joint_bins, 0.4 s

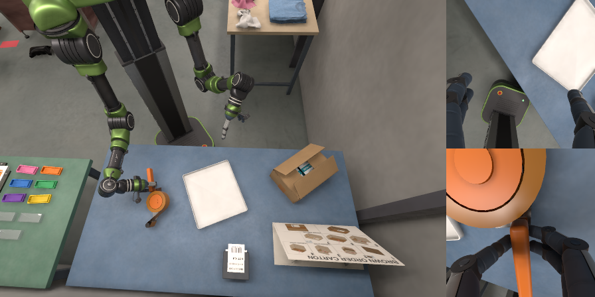R joints 30 9 88 -125 107 -85, 480 -313 843, -3 27 -96, -34 -91 -25, 16, tips 0 -17 144, 12 17 146, -12 17 145. L joints 10 7 126 49 -106 122, 500 196 1031, 18 -10 -98, 32 -94 15, 126, tips 0 75 145, 12 -74 147, -12 -73 147. Torso joints 663. Base. Camera 929 -105 1910, -37 20 -91, 53 85 -3

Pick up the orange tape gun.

145 141 104 184 119 167 3 128 128 128 128 128 128 128 128 128 128 128 128 128 128 128 255 128 128 128 128 128 128 128 128 128 128 128 128 128
